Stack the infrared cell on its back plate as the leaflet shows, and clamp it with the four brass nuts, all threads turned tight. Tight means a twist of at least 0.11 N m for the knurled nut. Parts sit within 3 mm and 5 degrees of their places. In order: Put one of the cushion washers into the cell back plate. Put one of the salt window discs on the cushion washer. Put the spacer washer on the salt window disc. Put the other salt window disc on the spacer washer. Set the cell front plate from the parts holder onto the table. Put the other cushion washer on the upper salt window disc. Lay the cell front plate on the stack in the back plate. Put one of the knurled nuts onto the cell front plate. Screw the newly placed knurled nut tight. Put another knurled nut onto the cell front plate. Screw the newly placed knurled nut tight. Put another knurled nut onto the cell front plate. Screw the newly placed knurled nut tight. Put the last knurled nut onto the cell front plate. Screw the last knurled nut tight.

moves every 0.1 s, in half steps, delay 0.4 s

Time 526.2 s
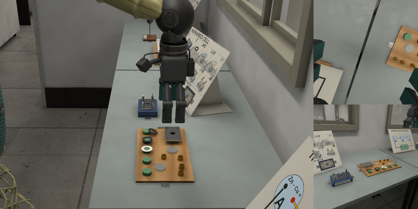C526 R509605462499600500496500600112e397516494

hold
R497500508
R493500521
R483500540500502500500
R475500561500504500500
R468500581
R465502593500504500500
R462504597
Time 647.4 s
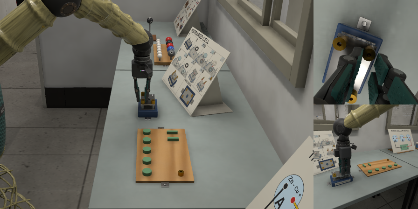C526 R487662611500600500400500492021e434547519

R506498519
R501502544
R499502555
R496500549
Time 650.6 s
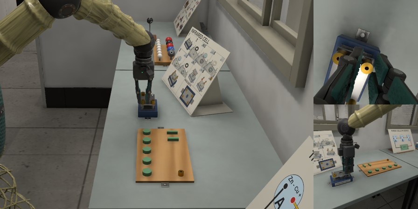C526 R488662608499600499400499492020e434548517

hold
hold
hold
R497500474e503500475
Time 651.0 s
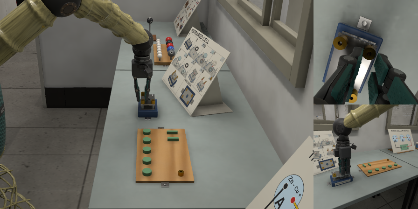C526 R486662612500600500400500492020e434547519

R500500452e501498456
R504500447
R506500463
R502500500
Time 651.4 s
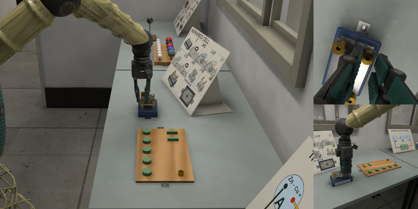C526 R487662610501600500400501492021e433547518

R499500528
R496502535
R497504523
R499502508
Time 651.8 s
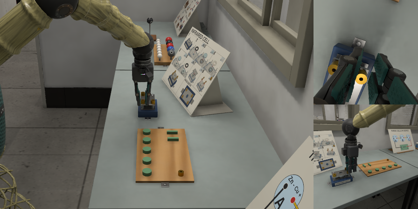C526 R487662602500600501400500492020e433547510

R500500502
R500498502500500500480
hold
R500500500
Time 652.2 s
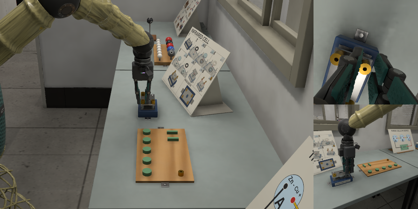C526 R487663606500600500400500492020e434547515

hold
hold
hold
R498500500500538500500
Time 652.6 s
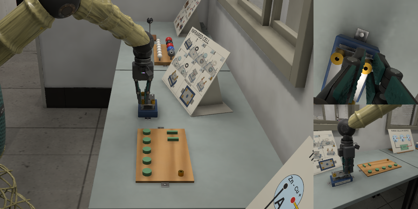C526 R487663607500600500400500492013e434548515

R498500502502578500500e474472535
R498500502500594500500
R498500502500596500500
R498500502500596500500
R498500502500596500500
